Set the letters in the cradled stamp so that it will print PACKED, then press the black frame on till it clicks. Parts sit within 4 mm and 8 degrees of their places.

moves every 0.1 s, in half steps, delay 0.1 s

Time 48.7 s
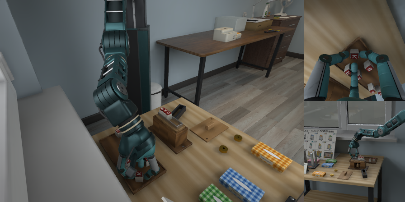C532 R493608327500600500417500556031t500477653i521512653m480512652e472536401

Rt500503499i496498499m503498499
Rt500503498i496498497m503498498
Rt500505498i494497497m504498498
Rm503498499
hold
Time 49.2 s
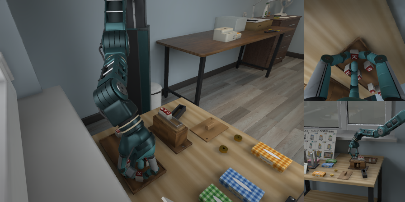C532 R493608327500600500417500556022t500480652i518510652m485509651e472536401

hold
R500498500
R500492500e500492500
R500480500e500480500
R500466500e499464498
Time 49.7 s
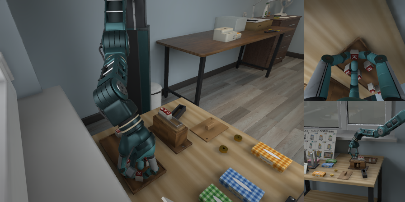C532 R493607327500600500417500556021t500480653i518510652m487508650e472536401

R500454500e500458500
R501444502e499458503
R501444502e499458503
R500450500e500456500
R500456500e499456498
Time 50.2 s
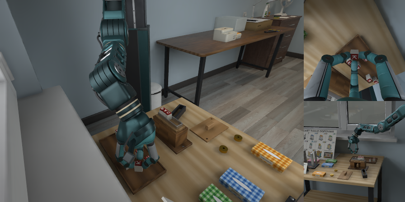C532 R493595327500600500417500556021t500480653i518510652m487508650e472526402

R498458501e500456500
R498456501e500454500
R500458500e499454498
R500456500e500456500
R500456500e500456500
